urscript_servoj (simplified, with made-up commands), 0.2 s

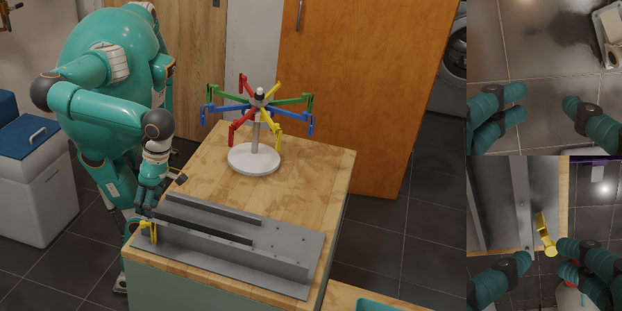R joints 115 124 -108 89 -82 95 -90, 251 -662 1027, -12 -4 -99, -26 -96 7, 21, tips 0 -20 146, 12 18 146, -12 18 147. L joints 17 39 -89 57 -148 18 -48, 67 331 372, -7 -6 -100, -36 -93 9, 30, tips 0 24 146, 12 -23 147, -12 -23 147. Torso joints 470. Base. Camera 483 -1542 1829, -4 81 -58, 100 8 5
right: servoj([2.0054, 2.1617, -1.8916, 1.5449, -1.4250, 1.6569, -1.5634])
right: rq_move(213)
right: set_thumb([0.000, -0.020, 0.146])
right: set_index([0.012, 0.018, 0.146])
right: set_middle([-0.012, 0.018, 0.147])
left: servoj([0.2995, 0.6750, -1.5527, 1.0009, -2.5797, 0.3090, -0.8305])
left: rq_move(195)
left: set_thumb([0.000, 0.024, 0.146])
left: set_index([0.012, -0.023, 0.147])
left: set_middle([-0.012, -0.023, 0.147])
set_torso([0.470])
set_base([0.000, 0.000, 0.0000])

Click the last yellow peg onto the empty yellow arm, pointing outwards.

right: servoj([2.0035, 2.1648, -1.8920, 1.5490, -1.4259, 1.6550, -1.5616])
right: set_index([0.012, 0.019, 0.146])
right: set_middle([-0.012, 0.018, 0.146])
left: servoj([0.2991, 0.6750, -1.5521, 1.0010, -2.5806, 0.3095, -0.8302])
left: rq_move(193)
